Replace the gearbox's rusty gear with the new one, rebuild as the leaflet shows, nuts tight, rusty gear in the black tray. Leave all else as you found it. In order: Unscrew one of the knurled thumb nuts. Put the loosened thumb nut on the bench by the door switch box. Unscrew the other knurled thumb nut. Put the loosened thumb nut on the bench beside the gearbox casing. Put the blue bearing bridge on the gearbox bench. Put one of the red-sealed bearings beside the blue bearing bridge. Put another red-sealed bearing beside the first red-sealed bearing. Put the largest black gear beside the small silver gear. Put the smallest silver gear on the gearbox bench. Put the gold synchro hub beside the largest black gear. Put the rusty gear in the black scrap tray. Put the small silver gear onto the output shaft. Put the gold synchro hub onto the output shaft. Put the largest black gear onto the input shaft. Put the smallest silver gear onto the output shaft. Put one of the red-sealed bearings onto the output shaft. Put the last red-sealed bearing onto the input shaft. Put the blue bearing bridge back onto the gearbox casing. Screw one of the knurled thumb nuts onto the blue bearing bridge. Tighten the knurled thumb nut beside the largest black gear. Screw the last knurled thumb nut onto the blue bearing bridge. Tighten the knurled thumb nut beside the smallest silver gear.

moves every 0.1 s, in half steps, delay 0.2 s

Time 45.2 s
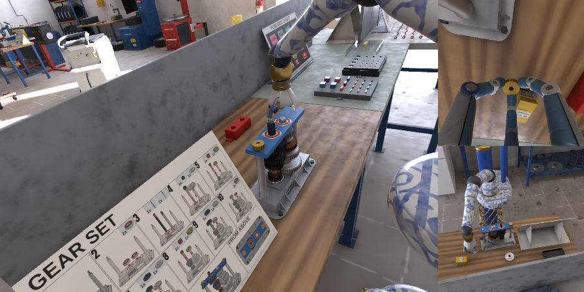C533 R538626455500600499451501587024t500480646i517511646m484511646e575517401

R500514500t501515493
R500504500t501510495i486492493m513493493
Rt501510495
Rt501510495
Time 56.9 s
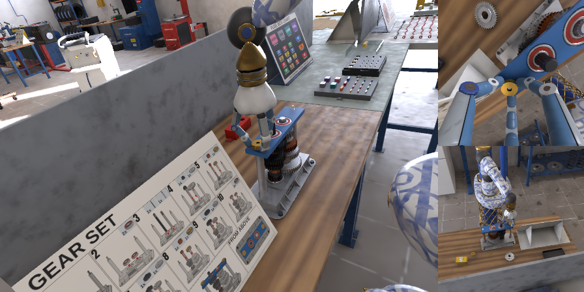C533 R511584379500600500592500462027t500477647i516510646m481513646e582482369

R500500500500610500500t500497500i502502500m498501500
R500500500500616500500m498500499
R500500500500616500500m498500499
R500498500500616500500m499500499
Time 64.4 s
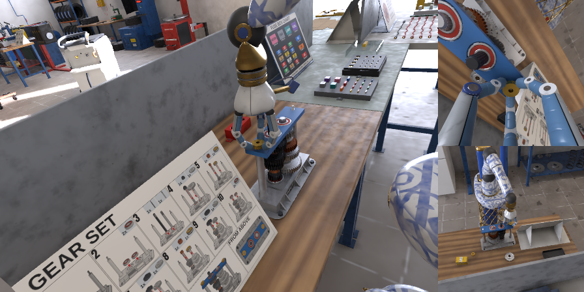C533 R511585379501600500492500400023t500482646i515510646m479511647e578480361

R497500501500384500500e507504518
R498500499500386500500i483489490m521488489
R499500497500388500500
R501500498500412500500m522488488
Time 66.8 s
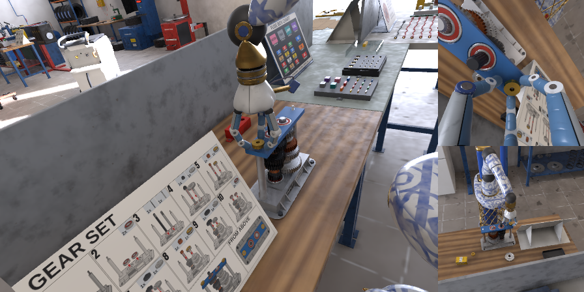C533 R511584379500600500448500414037t500474646i523513646m476514646e578480358

R500500500500616500500
R500500500500616500500
R500500500500616500500
R500498500500616500500
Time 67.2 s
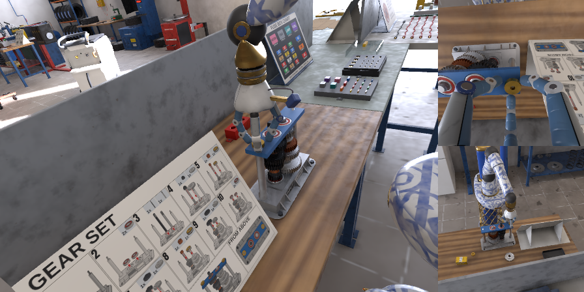C533 R511584379500600500400500493037t500474646i523513646m477514646e576479354

R500500500500616500500
R500500500500616500500
R502500501502614501500
R502498501502616501500
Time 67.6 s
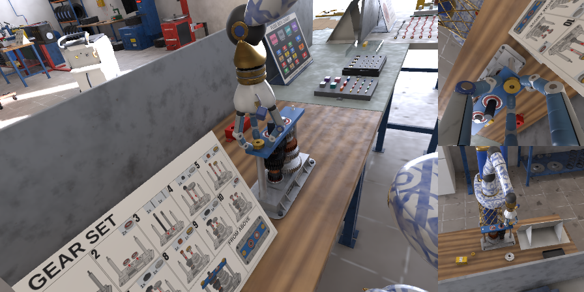C533 R511584379500600500422500562037t500474646i523513646m477514646e574479350

R500498500500616500500
R500500500500616500500
R500500500502616501500
R501500498502616501500
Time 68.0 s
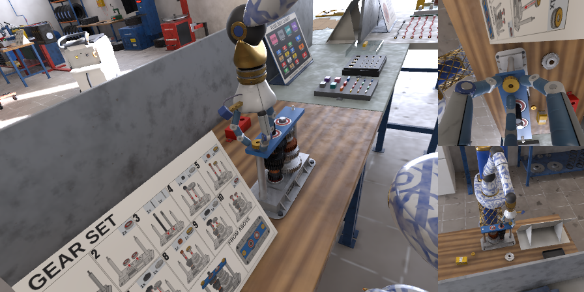C533 R511584379501600500494500600037t500474646i523513646m477514646e572480346

R500500500499616502500
R500500500500616500500
R502500501502614501500
R500498500502614501500
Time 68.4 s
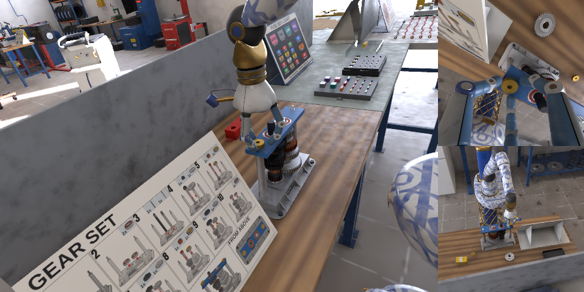C533 R511584379500600500572500569037t500474646i523513646m477514646e570480342

R500498500500614500500
R500500500500614500500
R500504500502610501500
R500504500502586501500
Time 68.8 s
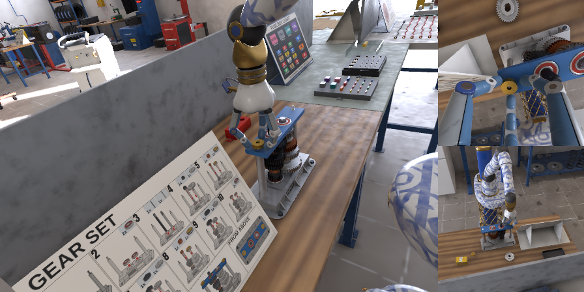C533 R511584379500600500600500493037t500474646i523513646m477514646e568482337

R500502500500558500500e486510477
R500500500500528500500
hold
hold
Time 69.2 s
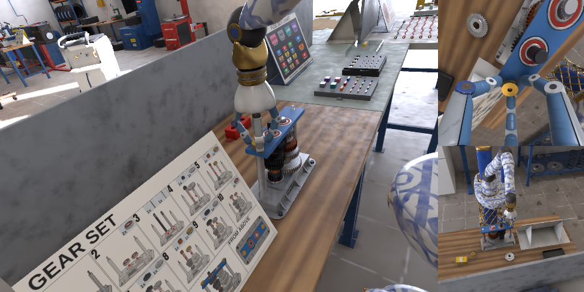C533 R511585379500600500581500441037t500474646i523513646m477514646e565483332

Rt500502500i498499500m502499500
Rt500504500i496498500m504498500
Rm504498500
Rt500504500i496498500m504498500
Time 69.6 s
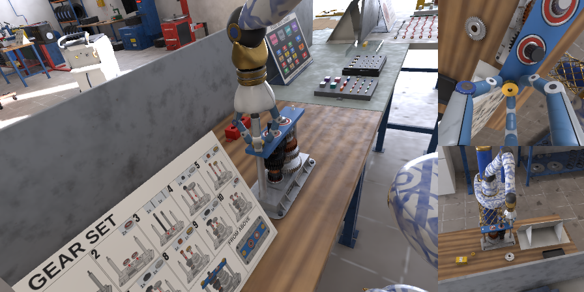C533 R511585379500600500580500441034t500476646i522512646m478513646e565483332

Rt500504500i496498500m500499500
Rt500499500i496498500
Ri496498500m499500500
Ri496497500
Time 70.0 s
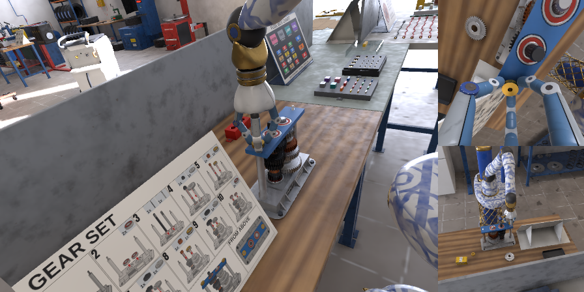C533 R511585379500600500580500441028t500478646i517510647m479512647e565483332

Rt500501500i499499499m502499499
Rt500506498i493496496m509495496
Rt500512496i486492492m516491493
hold
R500500500500498500500t500510496
R500498500500482500500e495504491
R500498500500460500500m515491493
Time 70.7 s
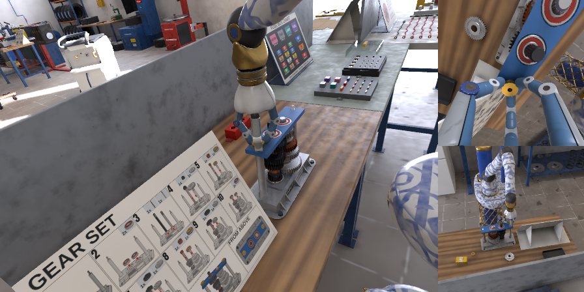C533 R511585379500600500581500441024t500480646i515508646m480511646e565483332

R500500500500428500500i486492492
R500500500500402500500t500511495i485491491m516491492
R500500500499390497500t500513494i483490490m518491491
R501500498499384497500t500515493i482490489m520490489
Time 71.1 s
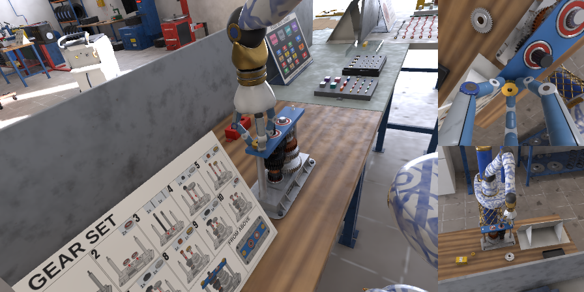C533 R511585379500600500599500485024t500479646i514508646m480510646e566483334

R503500499500384500500
R504500500500382500500m519490490
R504500500498382499500
R504500500499384497500
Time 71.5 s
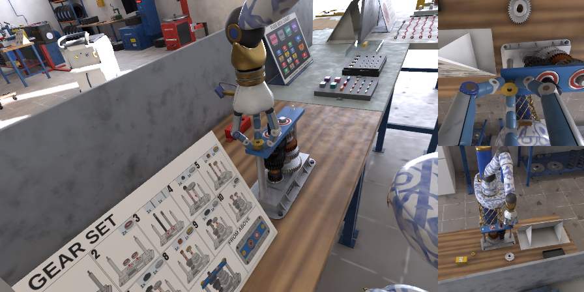C533 R510585379500600500583500556023t500479646i515508646m481510646e569481340

R506500501499384497500
R506500501500382500500
R506500501500382500500m517492491
R506500501499384497500
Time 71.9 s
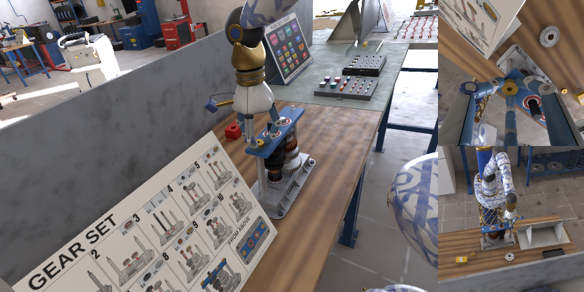C533 R510585379500600500512500599023t500479646i516508646m482510646e571480344

R506500502499384497500
R507500503501384498500
R507500505501384498500
R507500505499386497500
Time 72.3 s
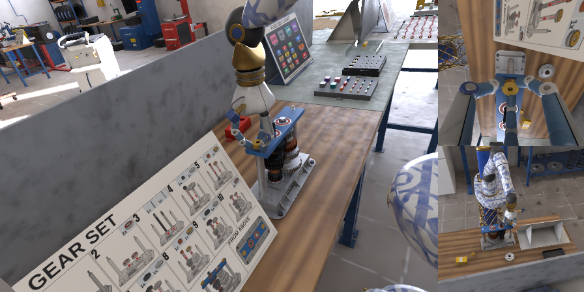C533 R510584378500600500433500574023t500479646i516508646m483511646e573479349

R505500504499384497500m515489491
R504500506500382500500
R504500506500384500500
R504500506500382500500
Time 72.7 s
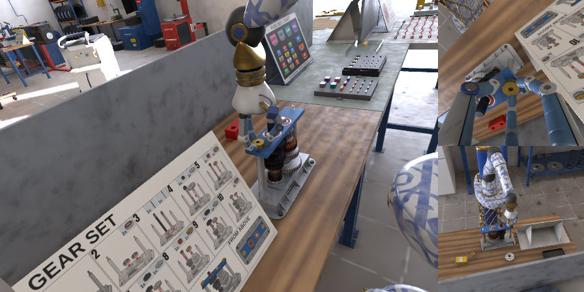C533 R510584378500600500400500499023t500480646i517509646m483511646e575479353

R504500506501382498500
R502500505501382498500
R502500505500384500500i479487487m517489490
R502500505500384500500
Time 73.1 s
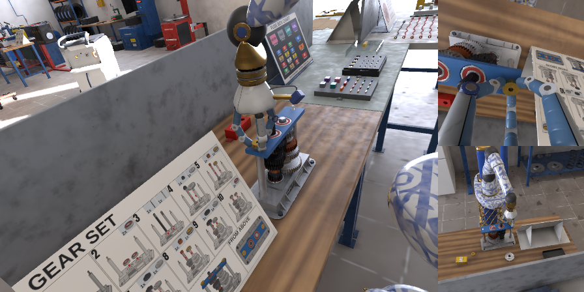C533 R511584378500600500435500424023t500481645i516510646m482511646e577480357

R500500504500384500500
R500500504500384500500t501513494i480487488m519490490
R500500504500384500500
R499500502500384500500
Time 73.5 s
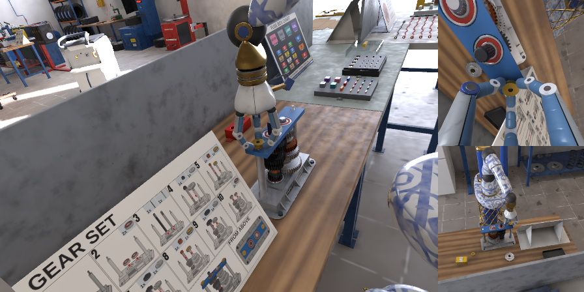C533 R511584379500600500514500401023t500481645i515510646m481511646e579480362

R499500502500386500500
R500500500500392500500
R500500500500414500500
R502500501500440500500t501514493i482487489m520492490
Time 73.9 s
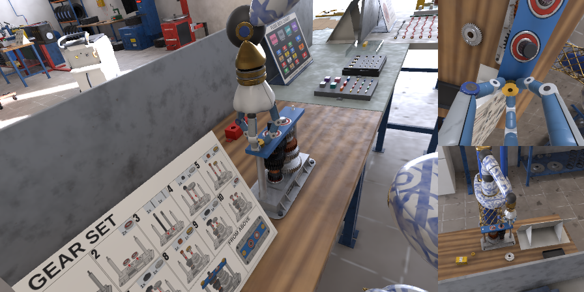C533 R511584379500600500583500444023t500480646i514510646m481510646e581482368

R503500499500470500500e506506516
hold
hold
hold
